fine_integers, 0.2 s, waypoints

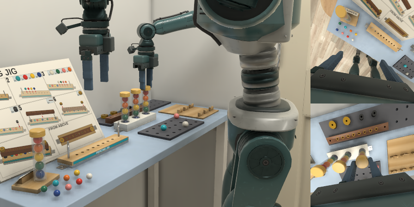R 391 -415 140, 0 0 -100, -35 -94 0, 36. L 398 122 249, 0 0 -100, 0 -100 0, 110. Base. Camera 48 1101 431, 19 -95 -23, -98 -20 0
39051,-41498,13955,30925,-5508,80,3643,39846,12215,24913,-31413,-19,-6,11000,0,0,0

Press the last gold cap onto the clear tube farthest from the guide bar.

38897,-41534,14560,30925,-5495,-54,2587,39858,12205,24977,-31413,-20,-9,11000,-17,-6,-2
